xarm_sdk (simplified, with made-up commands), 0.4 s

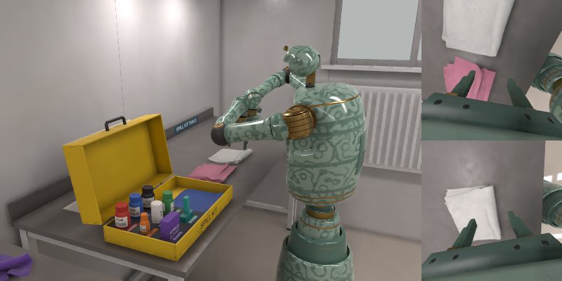R 430 -214 114, 9 0 -100, -100 -3 -9, 69. L 425 -44 113, 8 1 -100, -100 -5 -8, 71. Base. Camera -205 1542 667, 42 -86 -30, -90 -44 -1
right.set_servo_cartesian([430.2, -213.9, 113.7, -174.9, 0.0, -88.3])
right.set_gripper_position(535)
left.set_servo_cartesian([424.9, -44.5, 112.6, -175.4, 0.3, -87.3])
left.set_gripper_position(547)
base.move(0.0, 0.0, 0.0)

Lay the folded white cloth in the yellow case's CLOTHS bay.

right.set_servo_cartesian([430.2, -212.5, 114.1, -174.9, -0.1, -88.3])
left.set_servo_cartesian([424.9, -43.3, 112.7, -175.4, 0.2, -87.3])
base.move(0.0, -40.2, 0.2)
